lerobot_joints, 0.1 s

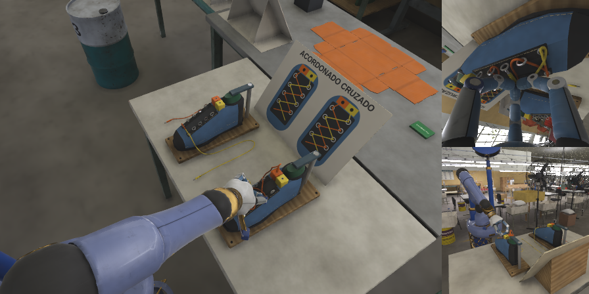R joints 63 25 65 128 -14 4 -122, 554 32 123, 61 29 -74, -56 81 -15, 1, tips 0 -10 132, 10 5 133, -4 2 133. Torso joints 453. Base. Camera 279 -277 856, 31 53 -79, 86 -50 0
{"j1.pos": 63.4, "j2.pos": 25.2, "j3.pos": 65.4, "j4.pos": 127.9, "j5.pos": -14.2, "j6.pos": 3.6, "j7.pos": -122.0, "grip.pos": 1, "thumb_x.pos": 0.0, "thumb_y.pos": -9.9, "thumb_z.pos": 132.4, "index_x.pos": 9.8, "index_y.pos": 5.4, "index_z.pos": 132.9, "middle_x.pos": -3.9, "middle_y.pos": 1.9, "middle_z.pos": 133.0, "t1.pos": 453.2, "forward.pos": 0.0, "left.pos": 0.0, "turn_left.pos": 0.0}

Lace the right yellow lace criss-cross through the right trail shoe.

{"j1.pos": 63.5, "j2.pos": 25.6, "j3.pos": 65.2, "j4.pos": 127.7, "j5.pos": -14.5, "j6.pos": 3.7, "j7.pos": -122.2, "grip.pos": 0, "thumb_x.pos": 0.0, "thumb_y.pos": -7.9, "thumb_z.pos": 131.1, "index_x.pos": 6.7, "index_y.pos": 3.4, "index_z.pos": 130.8, "middle_x.pos": 1.0, "middle_y.pos": -0.2, "middle_z.pos": 129.8, "t1.pos": 453.2, "forward.pos": 0.0, "left.pos": 0.0, "turn_left.pos": 0.0}
